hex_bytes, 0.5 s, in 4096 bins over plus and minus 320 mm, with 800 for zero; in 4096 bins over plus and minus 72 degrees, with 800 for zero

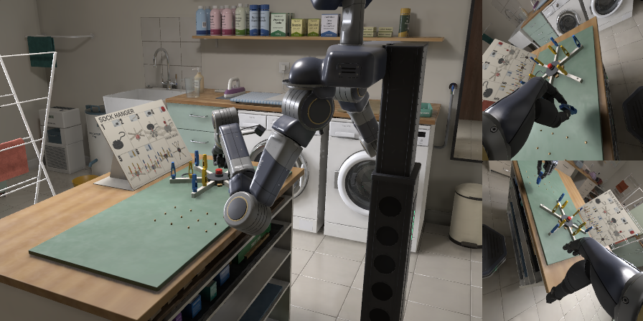R 260 431 1743, 0 100 0, -94 0 -33, 96, tips 15 -12 123, 21 106 124, 4 106 125, -13 107 122, -28 104 102. L -38 480 1367, 0 100 -1, 7 -1 -100, 2, tips 15 -33 124, 16 -57 125, 6 -44 64, -10 -41 58, -22 -41 52. Base. Camera 603, 0 30 95, 100 1 0

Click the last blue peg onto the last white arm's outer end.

7FB7FD8028008008000008008008008008008008008008008008008008008008009265998427F680F53BFFF8008008008008008008017F98007FA7F17F6800800800800800800
